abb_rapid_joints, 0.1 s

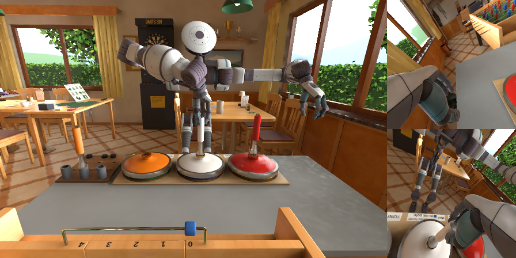R joints 136 23 -113 83 -36 82 78, 684 2 280, 0 -1 -100, -86 51 -1, 22, tips 21 38 153, 30 84 155, 6 78 155. L joints 112 93 -78 116 66 -68 47, 623 572 302, -1 0 -100, -94 -34 0, 50, tips 22 -23 153, 30 -93 154, 6 -93 154. Torso joints 405. Base. Camera 1563 -43 505, -96 1 -29, 1 100 1
T_ROB_R: MoveAbsJ [136.0,23.0,-113.1,83.0,-35.9,81.8,78.5], vmax, fine, tool0;
T_ROB_R: g_MoveTo 22.3;
T_ROB_R: Set_thumb [21.0,37.9,152.7];
T_ROB_R: Set_index [30.0,83.6,155.0];
T_ROB_R: Set_middle [5.7,77.5,154.8];
T_ROB_L: MoveAbsJ [112.0,93.0,-77.7,116.1,65.9,-68.0,47.4], vmax, fine, tool0;
T_ROB_L: g_MoveTo 49.7;
T_ROB_L: Set_thumb [21.9,-23.3,153.1];
T_ROB_L: Set_index [29.7,-93.4,154.4];
T_ROB_L: Set_middle [5.9,-93.4,154.5];
Set_torso [405.4];
Set_base [0.0,0.0,0.0];

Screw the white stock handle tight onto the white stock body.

T_ROB_R: MoveAbsJ [139.5,30.1,-116.7,92.2,-35.3,61.3,101.2], vmax, fine, tool0;
T_ROB_R: g_MoveTo 7.4;
T_ROB_R: Set_thumb [23.7,49.0,149.6];
T_ROB_R: Set_index [29.4,75.3,153.2];
T_ROB_R: Set_middle [6.3,72.0,152.9];
T_ROB_L: MoveAbsJ [112.0,92.9,-77.6,116.1,65.9,-68.1,47.5], vmax, fine, tool0;
T_ROB_L: Set_thumb [21.8,-22.8,153.0];
T_ROB_L: Set_index [29.7,-93.6,154.1];
T_ROB_L: Set_middle [5.8,-93.9,154.0];
Set_base [-0.2,0.0,0.0];
